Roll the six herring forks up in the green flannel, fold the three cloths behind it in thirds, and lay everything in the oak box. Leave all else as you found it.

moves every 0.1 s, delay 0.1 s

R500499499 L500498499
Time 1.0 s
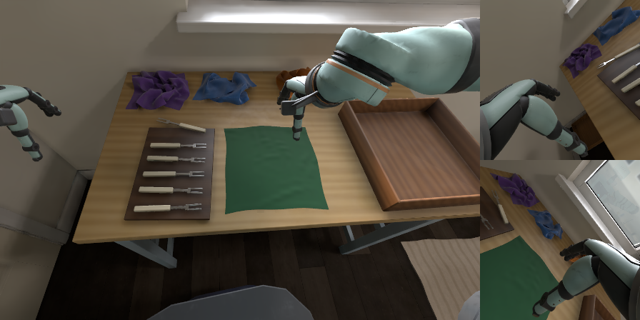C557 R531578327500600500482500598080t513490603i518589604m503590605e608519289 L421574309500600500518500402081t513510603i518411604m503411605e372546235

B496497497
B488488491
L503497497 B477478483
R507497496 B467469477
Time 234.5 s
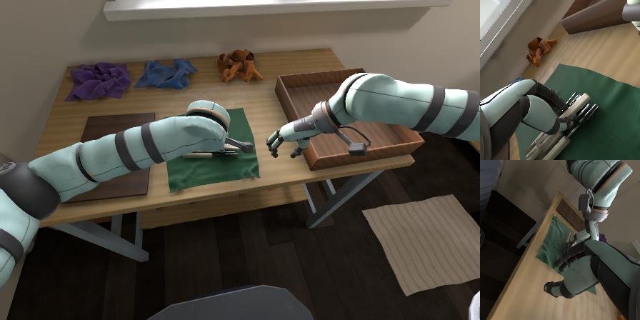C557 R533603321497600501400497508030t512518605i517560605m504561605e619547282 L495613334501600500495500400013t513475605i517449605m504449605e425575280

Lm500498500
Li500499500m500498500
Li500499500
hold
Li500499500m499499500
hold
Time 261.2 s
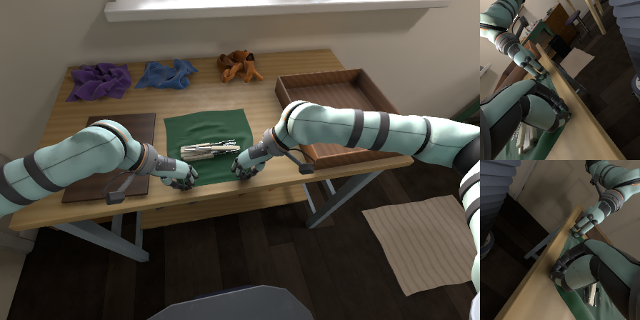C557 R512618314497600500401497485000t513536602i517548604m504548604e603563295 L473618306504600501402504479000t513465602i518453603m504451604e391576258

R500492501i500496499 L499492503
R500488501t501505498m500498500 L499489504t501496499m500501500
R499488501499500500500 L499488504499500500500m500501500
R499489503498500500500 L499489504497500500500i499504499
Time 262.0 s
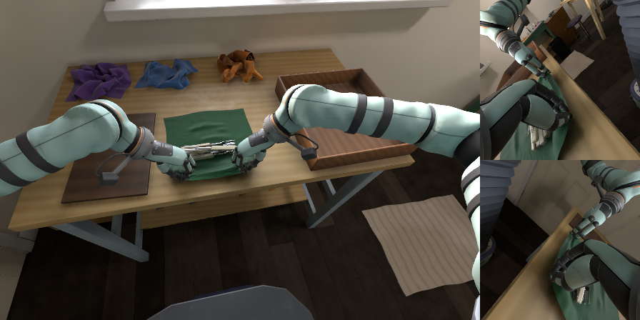C557 R512611316498600492401497486000t513536602i517547604m504547604e601559297 L472612309505600493402503479000t513464602i517453604m504452604e392571261

R499491508491500498500t501507498 L498492507491500498500
R499493508492500498500i500495498 L498493507492500498500
R499493509492500499500 L498493509492500498500t501495498i500505498m500502499
R498493509492500499500t501508497i500494498m500498499 L498493510492500499500t501495498
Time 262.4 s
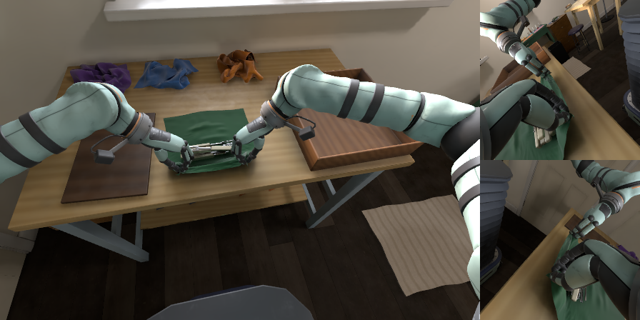C557 R511608320500598479401497486000t513536603i517547604m504546605e597558300 L471608313508598480402503478000t513464602i517452604m504452604e395569265

R498493510493499499500 L498494509493500499500
R499494510493499499500 L497494510493500498500m500501500
R498494510494500499500 L498494510493500498500
R498495510494500499500 L498495510494500499500
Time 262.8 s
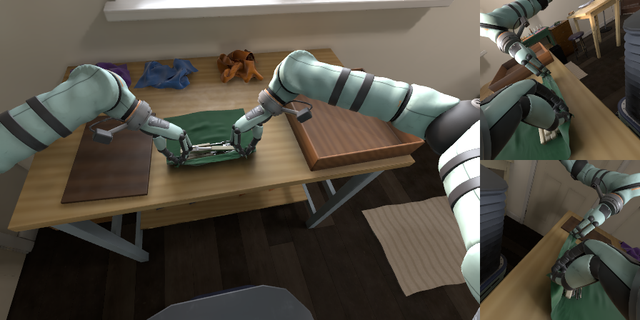C557 R511605324502594467401497485000t513536603i517547605m504546604e591558302 L470606317510594468402503478000t513464602i517452604m504453604e399567270

R499497510494500499500 L498497510495500499500
R498498510495500499500 L497498510495500499500
R498499511495500499500 L497499510495501499500
R498500511496500499500 L498500511495500499500
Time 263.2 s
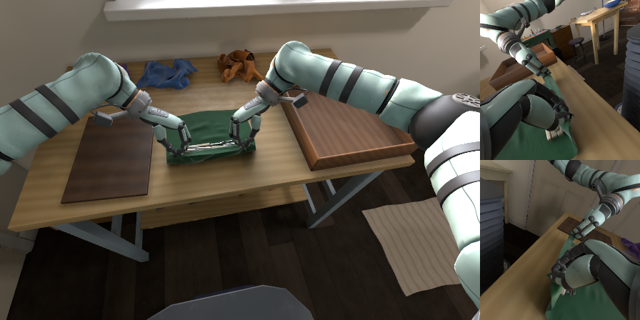C557 R510604329503591459401497486000t513536603i517547605m504546604e585558305 L469605322512591460402503478000t513464602i517452604m504452604e403566274

R498500511496500499500e480507504 L498500510496500499500
R499500510496500499500e480509504 L498499510497500499500
R499500509497500499500e480507504 L498499510497500499500
R498500509497500499500e479505503 L498501509497500500500
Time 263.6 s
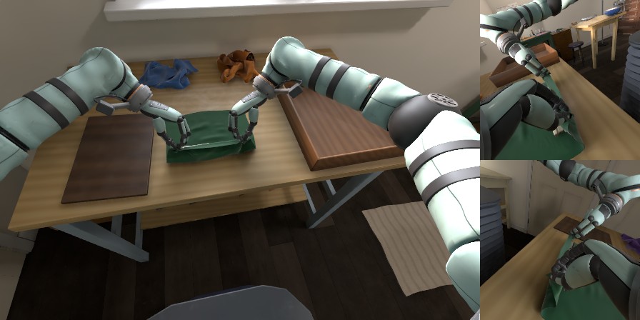C557 R509605334504588452401497486000t513536603i517547605m504546604e578560307 L468605327513587453402503478000t513464602i517452604m504452604e410565277

R498501509497500500500e478505503 L498501509497500500500e521502509
R499502508498500500500e478505502 L498502508497500500500e523504508
R499504507498500499500e478505502 L498504507498500500500e523503508
R498505506498500499500e476505501 L499506506499500500500
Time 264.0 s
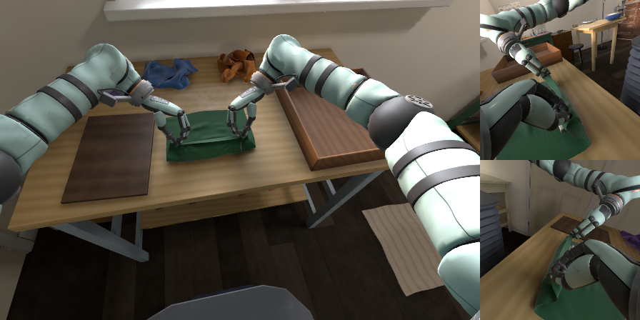C557 R508606339505585448401497486000t513536603i517547605m504546604e571562308 L467606331514585449402503478000t513464602i517452604m504452604e417565281

R498507506e474505501 L499508506499500500500
R499507505499500500500e475504500 L499507505499500500500
R500506502e480503501 L500505502499500500500
R500503500e486503501 L500503500
